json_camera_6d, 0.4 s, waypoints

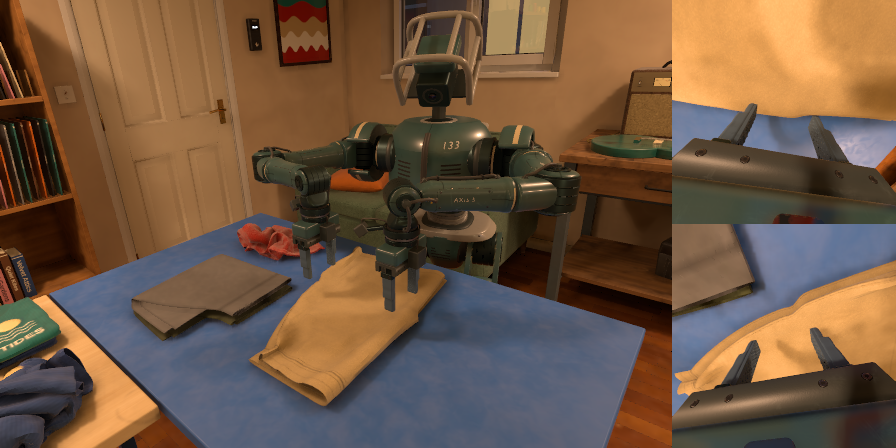R -38 99 995, 6 93 37, 65 -31 69, 71. L 132 144 855, 6 93 37, 66 -31 69, 73. Base. Camera 1311, -6 -93 -37
{"right": {"position": [-0.038, 0.099, 0.995], "rotation": [-0.758, -0.197, 0.622, 0.650, -0.314, 0.692], "gripper": 0.071}, "left": {"position": [0.132, 0.144, 0.855], "rotation": [-0.753, -0.203, 0.626, 0.656, -0.315, 0.686], "gripper": 0.073}, "base": [0.000, 0.000, 0.000]}

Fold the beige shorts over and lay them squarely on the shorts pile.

{"right": {"position": [-0.035, 0.143, 1.013], "rotation": [-0.758, -0.197, 0.622, 0.649, -0.316, 0.692], "gripper": 0.071}, "left": {"position": [0.132, 0.186, 0.875], "rotation": [-0.753, -0.202, 0.627, 0.656, -0.316, 0.685], "gripper": 0.073}, "base": [0.000, 0.000, 0.000]}
